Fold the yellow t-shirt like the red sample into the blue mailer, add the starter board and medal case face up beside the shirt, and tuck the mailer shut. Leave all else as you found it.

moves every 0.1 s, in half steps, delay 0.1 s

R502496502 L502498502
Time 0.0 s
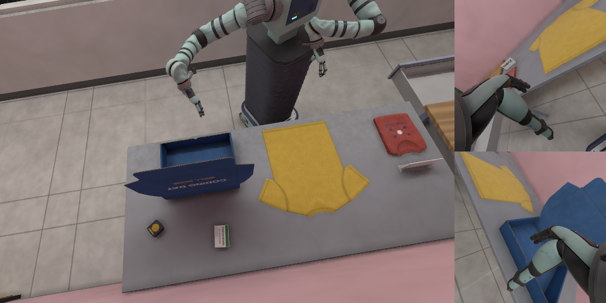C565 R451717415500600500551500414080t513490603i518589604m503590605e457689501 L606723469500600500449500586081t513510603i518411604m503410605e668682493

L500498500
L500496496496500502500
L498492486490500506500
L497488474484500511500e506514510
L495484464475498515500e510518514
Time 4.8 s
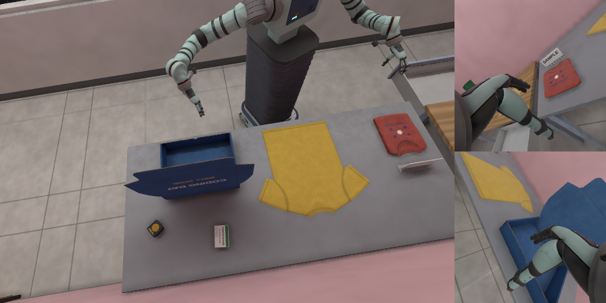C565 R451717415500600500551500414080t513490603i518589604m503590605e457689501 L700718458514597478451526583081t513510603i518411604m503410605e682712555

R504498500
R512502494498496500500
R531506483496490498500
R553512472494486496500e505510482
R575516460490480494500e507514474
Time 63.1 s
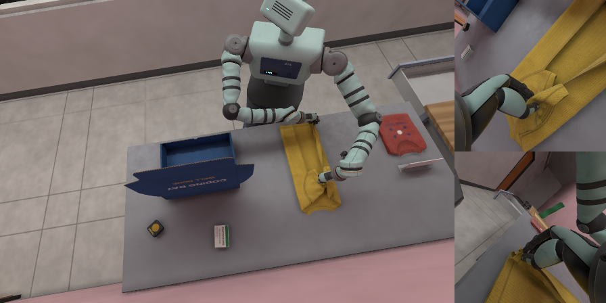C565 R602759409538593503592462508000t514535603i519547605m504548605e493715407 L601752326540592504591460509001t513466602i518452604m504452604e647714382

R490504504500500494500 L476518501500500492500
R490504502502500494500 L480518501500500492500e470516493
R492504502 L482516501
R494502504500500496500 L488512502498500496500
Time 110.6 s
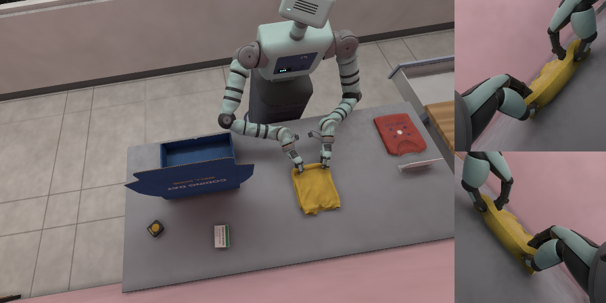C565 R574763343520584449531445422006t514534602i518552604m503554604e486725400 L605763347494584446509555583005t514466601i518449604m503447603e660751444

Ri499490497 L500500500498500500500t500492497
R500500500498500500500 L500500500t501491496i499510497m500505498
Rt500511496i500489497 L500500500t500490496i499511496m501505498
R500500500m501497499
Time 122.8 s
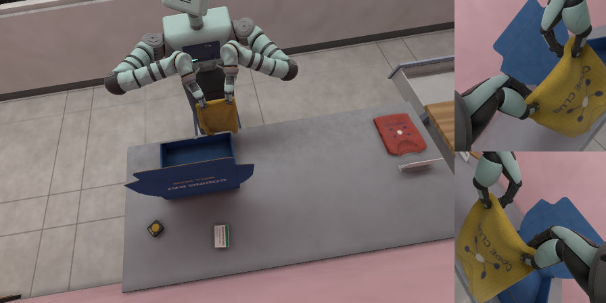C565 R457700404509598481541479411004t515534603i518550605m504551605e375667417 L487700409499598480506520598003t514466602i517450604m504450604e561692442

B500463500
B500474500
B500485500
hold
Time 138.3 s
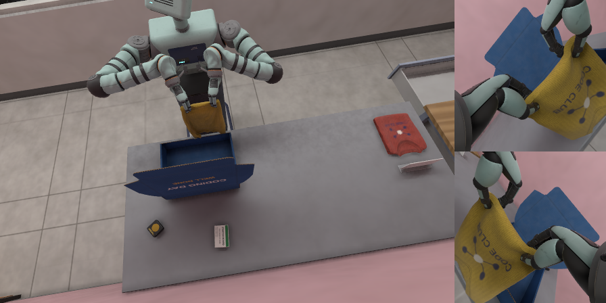C565 R443700402509598481541479411004t515534603i518550605m504551605e357668414 L473700407499598480506520598004t514466602i517450604m504450604e543692440

R495506480500504500500 L497506478
R497508476 L495508474498502500500
R497510472500502500500 L495510474498504500500
R497510472498504500500 L497510474498504500500e480550499
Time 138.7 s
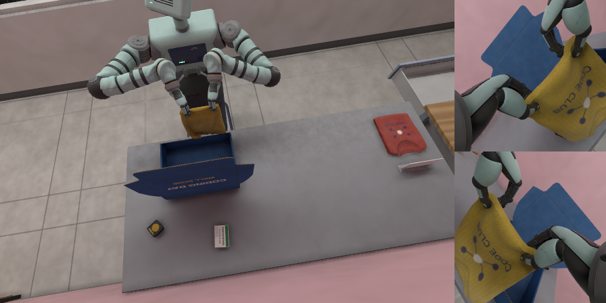C565 R442702397508598481539479410004t515534603i518550605m504551605e356670414 L472702401499598480507520598004t514466602i517450604m504450604e540698439

R499510474 L499510472e480548501
R501512474500502500500 L501512474500502500500e484540501
R503512474 L503512474e486536504
R503514474502500500500 L503512474
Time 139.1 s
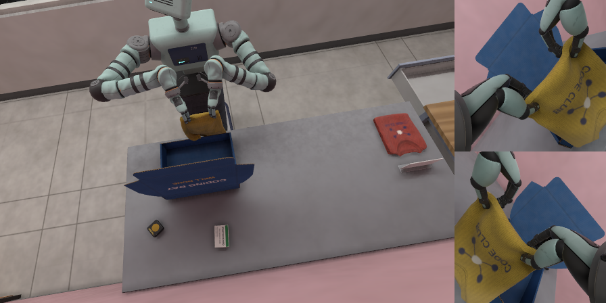C565 R442705390508598481537479410004t515534603i518550605m504551605e355674413 L472705395498598480509520598004t514466602i517450604m504450604e537707439

R503512474 L503512474500500500500
R505514474 L503514476
R505514474500500500500 L505516476502500500500
R503516476502500502500 L505516476
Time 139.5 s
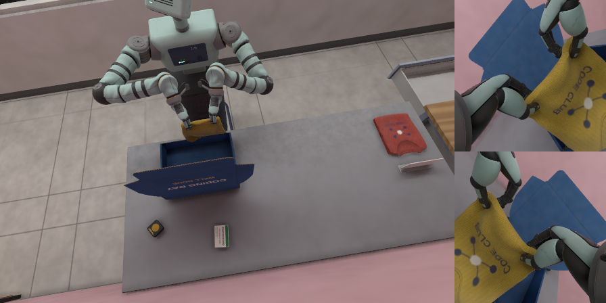C565 R443709384508598482537481409004t515534603i518550605m504551605e356678413 L473709389498598481510519598003t514466602i517450604m504450604e534712439

R503516476 L503516476
R503516476500500500500 L503516476500500500500
R503516476500500500500 L503516476502500500500
R503518476502500500500 L503516476
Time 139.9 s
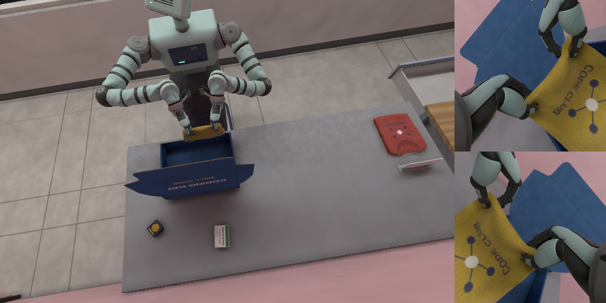C565 R444713378506598483538482409004t515534603i518550605m504551605e357682412 L474713383498598482510518598003t514466602i517450604m504450604e533715440

R503518476 L503516476
R505518478 L505518478500500500500
R503518478500500500500 L505520478502500498500
R503518478502500500500 L503520478
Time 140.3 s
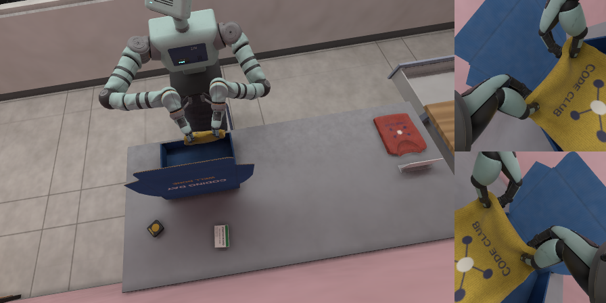C565 R444718372506599485538483409004t515534603i518550605m504551605e359686411 L475717377498599484510517598003t514466602i517450604m504450604e531718440

R503520478 L503518480500500500500
R503520480 L503518480
R503520480500500502500 L503520478502500500500
R503520480502502502500 L503520480
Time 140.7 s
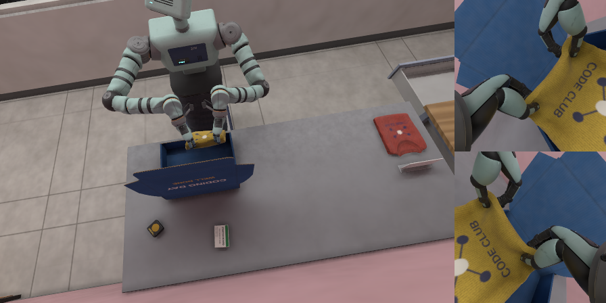C565 R445723367506599486538485409004t515534603i518550605m504551605e360689411 L475723372498599485510515598003t514466602i517450604m504450604e530719441

R503522480 L503520480
R503522480500500500500 L503522480
R503520480 L503522480500500500500
R503520480 L503520480
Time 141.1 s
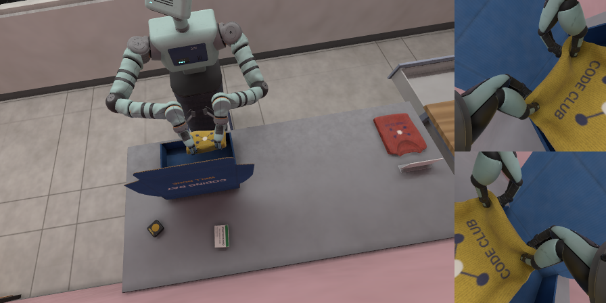C565 R446728362505599487537486408004t515534603i518550605m504551605e363692410 L476728366498599486510514599003t514466602i517450604m504450604e529720441

R503522480 L503520482
R503522482 L505522482
R503522482 L505522480
R503522482 L503522480
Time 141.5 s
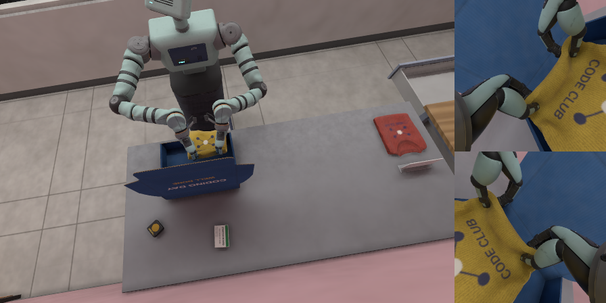C565 R447734357505599487537486408004t515534603i518550605m504551605e365695410 L477733362499599486510514599003t514466602i517450604m504450604e528722441

R503522482 L503522482
R503520480 L503522482
R503520480 L503520480
R503522480 L503520480
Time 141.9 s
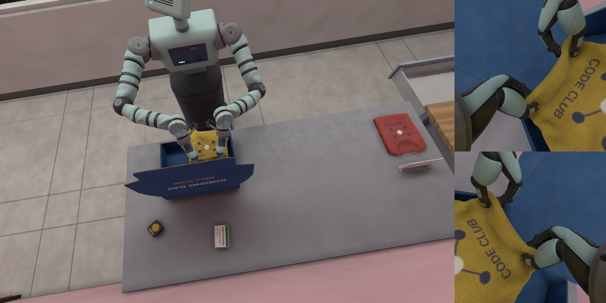C565 R447739352505599487537486408004t515534603i518550605m504551605e368698410 L478739357499599486510514599003t514466602i517450604m504450604e526722440

R501522480 L503520480
R503520480 L503520480
R503518480 L503520480
R503518478 L505520480
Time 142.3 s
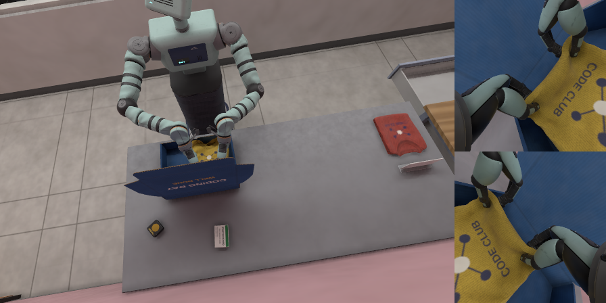C565 R448745347505599487537486408004t515534603i518550605m504551605e371701410 L478744352498599486510514599003t514466602i517450604m504450604e524722439

R503518480 L505518480
R503516482 L503516480
R503514484 L501514484
R500510486 L502510488
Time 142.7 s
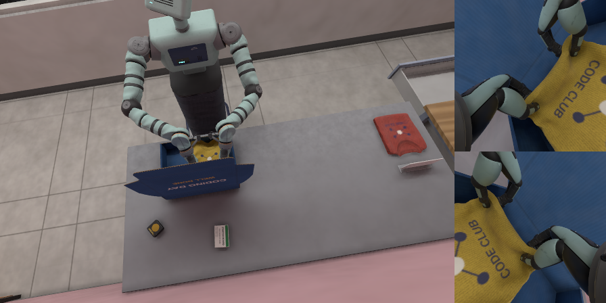C565 R449749342505599487537486408004t515534603i518550605m504551605e375703410 L479749347499599486510514599003t514466602i517450604m504450604e521722438

R500506492 L502506492
R500502498 L500500496
hold
R500496502
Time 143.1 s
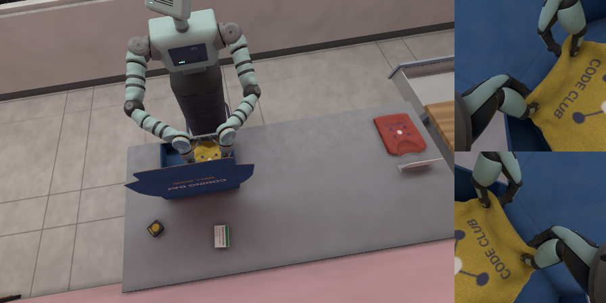C565 R449752340505599487537486408004t515534603i518550605m504551605e377704410 L479752344498599486510514599003t514466602i517450604m504450604e519721437

L500496504
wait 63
R500498500 L500498500
R500500498 L500500496
R500504494 L500504494
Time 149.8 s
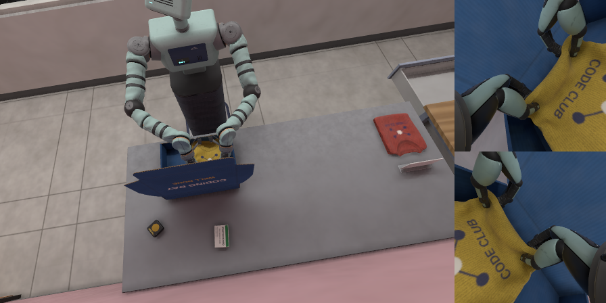C565 R449752339505599487537486408004t515534603i518550605m504551605e378704410 L479752344498599486510514599003t514466602i517450604m504450604e519721437

R500506492498500500500 L502506492498500500500
R502506490 L502506490
R500508488 L502508488
R500508488498500500500 L502508488498500500500
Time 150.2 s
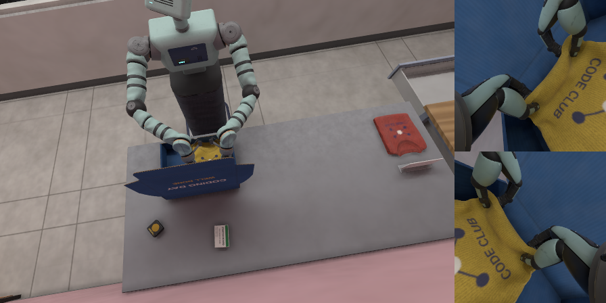C565 R450754337505599486537486408004t515534603i518550605m504551605e380705410 L480754342499599485510515598003t514466602i517450604m504450604e518721436

R502508490 L502508488
R502508488498500498500 L500508488498500500500
R500508488 L500508490
R500508490498500500500 L502508490498500500500
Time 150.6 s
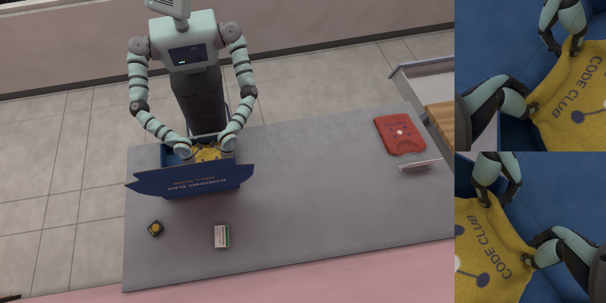C565 R450756334506599486537485408004t515534603i518550605m504551605e383706411 L480756338498599485510515598003t514466602i517450604m504450604e515720435

R500508490496500500500 L502508488
R502506490 L502506490498500500500
R500506490 L502506492496500500500
R500504494 L502504494
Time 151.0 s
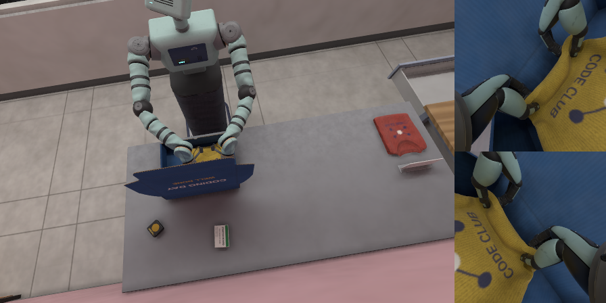C565 R451759331506599484537483409004t515534603i518550605m504551605e387707411 L481759335498599484510516598003t514466602i517450604m504450604e513719434

R500500498498500500500 L500500496
R500498500 L500498500
hold
hold
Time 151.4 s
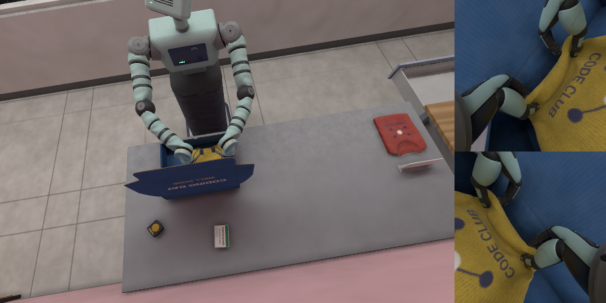C565 R451760329506598484537483409004t515534603i518550605m504551605e389707411 L481760333498598482510518598003t514466602i517450604m504450604e511718433

hold
hold
R498496504
R496496506
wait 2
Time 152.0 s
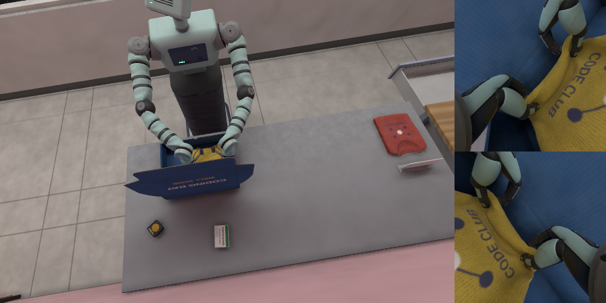C565 R451760329506598484537483409004t515534603i518550605m504551605e389707411 L481760333498598482510518598003t514466602i517450604m504450604e511718433

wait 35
Rt500510496i499491497m500498499 Lt500492497i501508498m500502499
Rt499498500i499500499m500503500 Lt499503500i501499500m500496500
Rt498487501i499508500m500508501 Lt499513502i501492501m500491501
Rt498485501i500509500m500508501 Lt498515502i500490501m500491501
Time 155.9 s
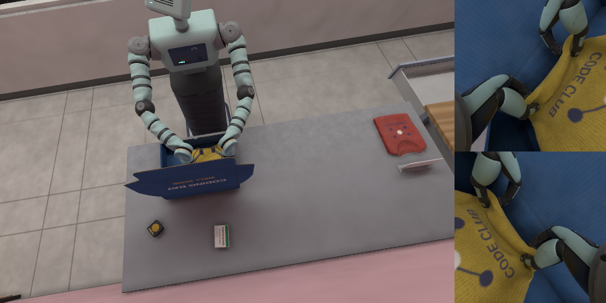C565 R450760329506598484537483409007t514532603i518551605m504553605e389707411 L481760333498598482510518598007t514468603i518449605m504448604e511718433

Rt498485501i500509500 Lt499515502i500491501
Rt499493500i500504500m499505500 Lt500507501i500496500
Rt500498500i500501500 Lt500502500
Lt500499500
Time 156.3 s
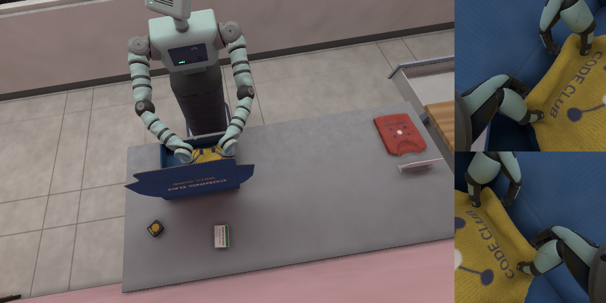C565 R450760329506598484537482409029t512518604i518560605m504559605e389707411 L481760333498598482510518598030t513482605i518440606m504440605e511718433

Rm500502500 Li500501500
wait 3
L498496506
R500494506496500498500m500501500 L498494506496500502500
R500492506494500496500m500499500 L500492506492500502500
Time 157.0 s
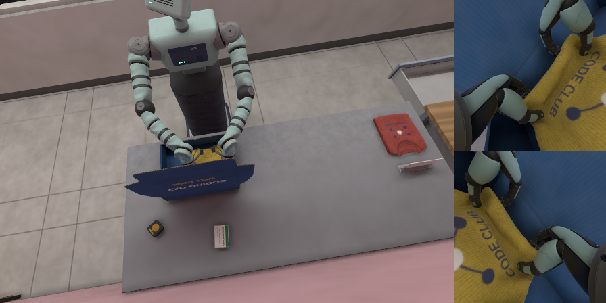C565 R450760329506598484537482409029t512519604i518560605m503561605e389707411 L481760334498598482510518598028t513481605i518441606m504440605e511718433

R498492508492500496500 L500492506490500502500
R498492508490500496500 L500490508490500502500
R498490508488500496500 L500488508488500502500
R498486506486500496500 L500488506486500502500
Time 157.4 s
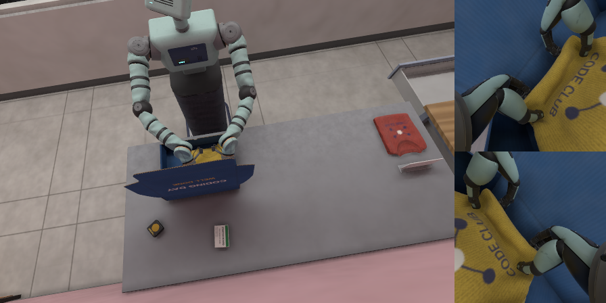C565 R450759330509597478537476410028t512519604i518560605m503560605e385709412 L481759334497597476510524597028t513481605i518441606m504440605e514721435

R498486506484500493500e484506501 L500488506484500501500
R500486506484500493500e484508501 L500484504482500501500
R500484506484500493500 L500484504482500501500
R498484504486500494500 L500486504486500502500
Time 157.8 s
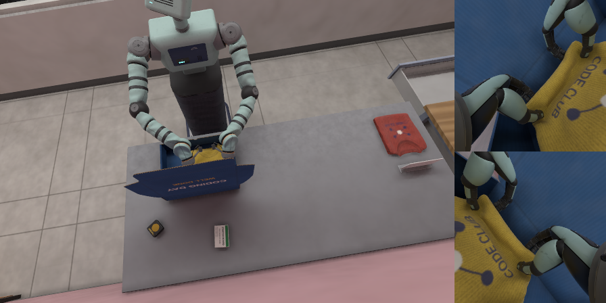C565 R450756330513593467535464413028t513519604i518560605m503560605e380710412 L481756334496593465509536593028t513481605i518441606m504440605e517725438

R500484502490500496500 L500484504488500502500
R500486502492500498500 L500486502490500502500
R500488500492500498500 L502488500492500502500
R498490498494500498500 L500488498
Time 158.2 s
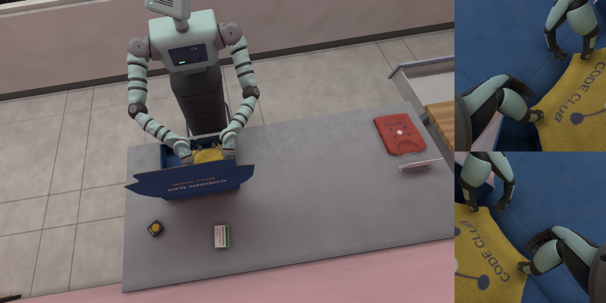C565 R450754330516590459534456417028t512519604i518560605m503560605e377713413 L481754334495590456509544589028t513481605i518441606m504440605e519728441

R500492500496500498500 L500490500496500500500
R500492502
L500496502
hold
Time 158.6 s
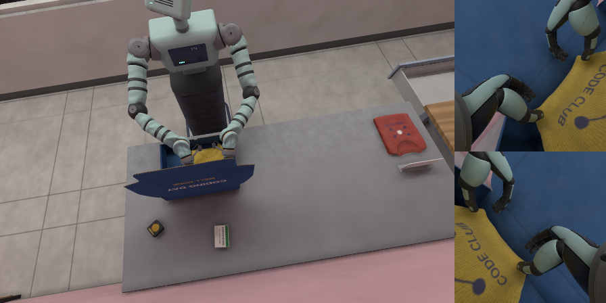C565 R450752329518588457533453418028t512519604i518560605m503560605e377714413 L481753334495588453509547588028t513481605i518441606m504440605e519728441

hold
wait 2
R500492504 L500490504
R500484506502500500500 L500484504502500498500
R498476510504500502500 L500478504502502498500
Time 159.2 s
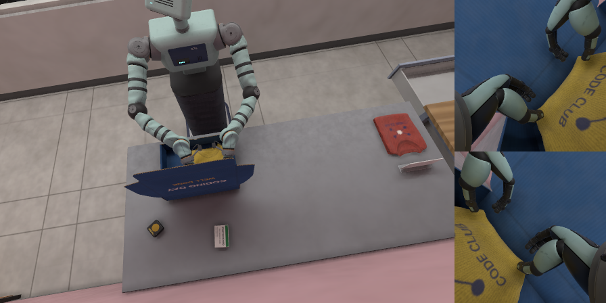C565 R450752329518588457533453418028t513519604i518560605m503560605e377713413 L481752334495588454509547588028t513481605i518441606m504440605e519728441

R496474512504502502500 L498472506502502498500
R498470512504502502500 L498468508504502498500
R498468512506500502500 L498468510504502498500
R496468514506500502500 L498468512504502496500
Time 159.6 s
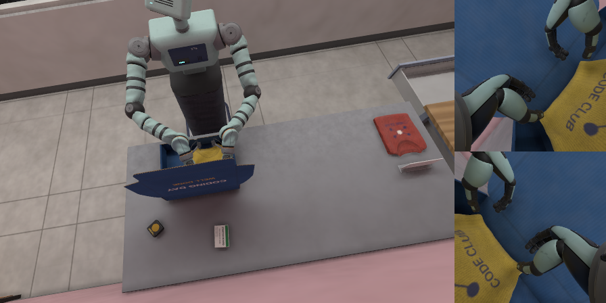C565 R450746331516590460533457416028t513519604i518560605m503560605e375711412 L481746334496590456511544589028t513481605i518441606m504440605e520726440

R496470514506502502500 L498470512504502496500e508480492
R494472512506502502500 L498472514504502498500
R494472512506502502500t500497500i500503500m500503500 L497474518506502498500t500502500i500498500m500498500
R494476514506502502500t500491500i500509500m500509500 L497476518506502496500t500508500i500492500m500493500
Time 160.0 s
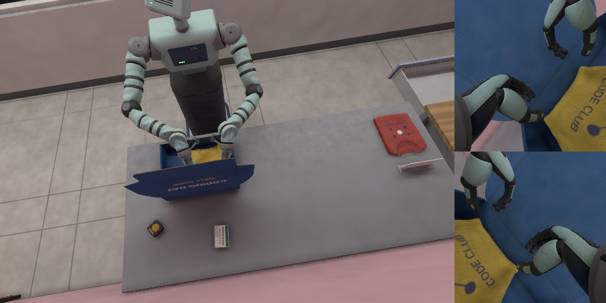C565 R449741334514592463533461414028t512519604i518560605m503560605e373707411 L480741337497591459513541590028t513481605i518441606m504440605e523723439

R492478514506502502500t500486500i500514500m500514500e494478496 L495476518504504496500t500513500i500487500m500487500
R490480512508502502500t500483500i500517500m500517500e494478496 L493480520504504496500t500517500i500483500m500484500
R488482512508502502500t500482500i500518500m500518500 L491482524506506496500t500518500i500483500m500482500
R480484511508506502500t500485499i500515499m500516500 L485484530506508494500
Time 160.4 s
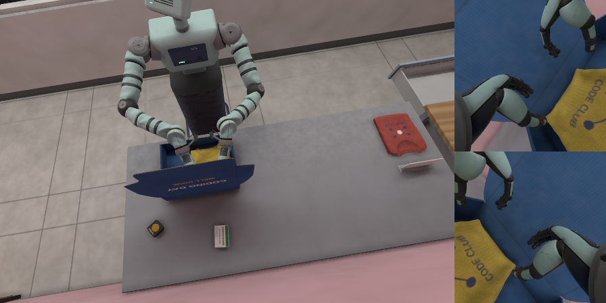C565 R447737336512594468532466412059t512504605i518576606m503576605e370703411 L479737341499593462517537591057t513495605i518426606m504426606e524721439

R470484509508508502500t500489499 L479484535506510492500i500494499
R458484509510506504500 L471486543506510490500
R446486506510506504500 L462486549506512490500
R440488506510508502500 L454486555508512490500i500499500
